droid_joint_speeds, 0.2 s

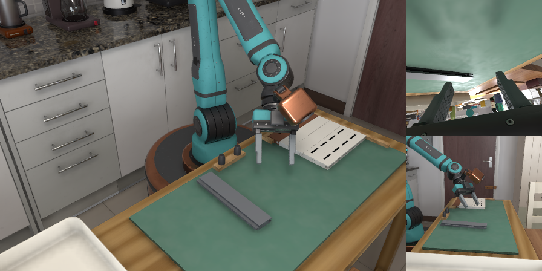R joints -29 -18 139 -53 26 70, 532 171 822, 72 0 -69, 0 100 0, 67. Camera 1279 53 1377, -83 -7 -55, -7 100 -1

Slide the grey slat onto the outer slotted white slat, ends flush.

[0.35, -0.03, 0.01, 0.92, -0.39, -1.35, 0.39]
